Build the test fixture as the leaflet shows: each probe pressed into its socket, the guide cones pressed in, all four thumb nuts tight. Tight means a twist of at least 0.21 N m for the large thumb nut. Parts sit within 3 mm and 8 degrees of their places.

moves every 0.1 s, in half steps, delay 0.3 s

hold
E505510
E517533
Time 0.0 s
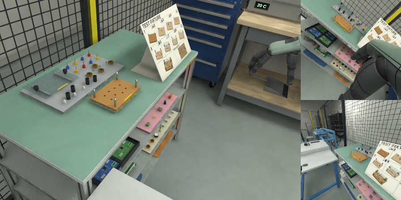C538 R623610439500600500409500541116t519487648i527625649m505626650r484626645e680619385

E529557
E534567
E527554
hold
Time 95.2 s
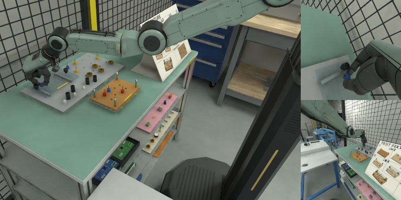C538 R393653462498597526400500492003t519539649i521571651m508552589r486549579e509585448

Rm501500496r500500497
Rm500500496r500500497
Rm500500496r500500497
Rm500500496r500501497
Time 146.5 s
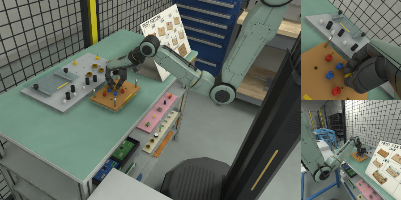C538 R473657472492600503405492531004t520545648i532568650m508568649r487552568e584633444

R502512500
R500504500t502516494i497490496m499492496
Rt500505498i499497499m500497499
R502504500t500499500i500501500m500501500
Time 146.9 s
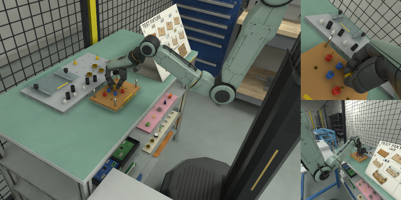C538 R473657472492600503405492531004t520546648i532568650m508568649r487552568e584633444

hold
Ri500501500m500501500
Rt500499500m500501500
Rt500497500i500503500m500503500
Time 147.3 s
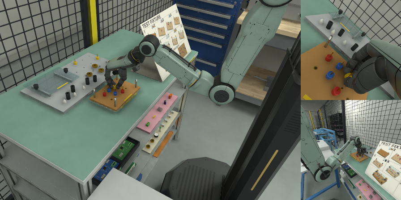C538 R473657472493600503405492531007t520544648i532570650m508569649r487552568e584633444

Rt500492500i500508499m500508500r500499503
Rt500487500i500510499m500511500r500497507
Rt500486501i499507500m500508501r500497508
Rt500488501i499502500m500502500r500499507
Rt499491501i499499500m500499500r500500505
Rt499493501m500498500
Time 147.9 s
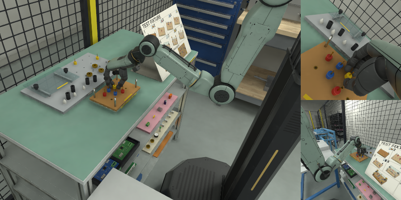C538 R473657472493600503405493531019t520539647i532577650m508577649r487550571e584633444

Rr500500502
R502504500t499496501
Rt500497502
hold
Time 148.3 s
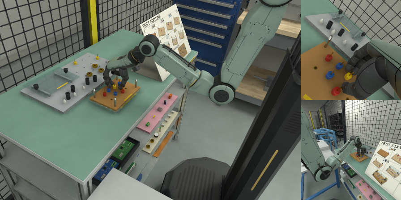C538 R473657472493600503405493531030t520530648i531579650m508579650r487549579e584633444

R502502500t500498501
R500486502500502500500t499498501
R496464509500504500500t499499501
R485446529500512500500t500503500
R473444554500522500500t500505499
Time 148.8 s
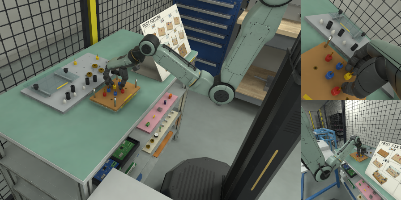C538 R473656472494600503405493532030t519530649i531579650m508579650r487549580e584633444

R462462574500530500500
R458482585500534500500t500502499
R457494587500536500500
R457500587500536500500
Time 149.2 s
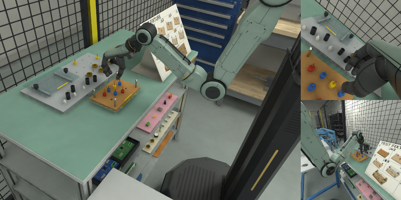C538 R469645481493600503410493543028t519532649i531579650m508578650r487549580e576631447

R457500589502536500500
R457500589502536500500
R457502589502536500500
R455502587502536502500
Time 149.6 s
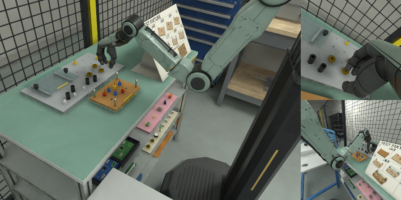C538 R459644501495600503425494566027t519533649i531579650m508578650r487549580e562627453

R455500587502536502500
R457502587502536502500
R462504580502532502500
R468508569500528502500
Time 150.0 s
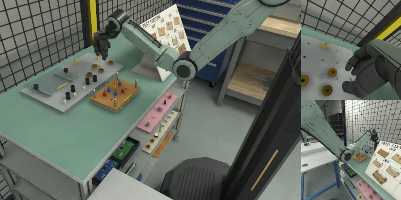C538 R449644520497600505446494584027t519533649i531579650m508578650r487549580e548619461

R476514547500520502500
R486518525502510502500
R496512509
R498504500502502500500
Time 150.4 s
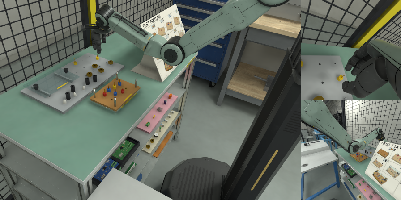C538 R441646537498600505467495594027t519533649i531579650m508578650r487549580e534607470

hold
hold
R500516500500498500500
R500530500
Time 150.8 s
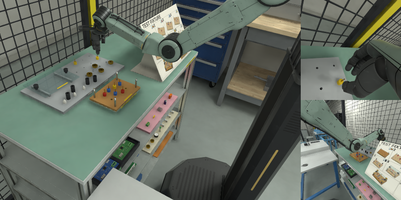C538 R440648539498600506470494595027t519533649i531579650m508578650r487549580e532604472

R500538498
R500538498
R500532500
R500522500
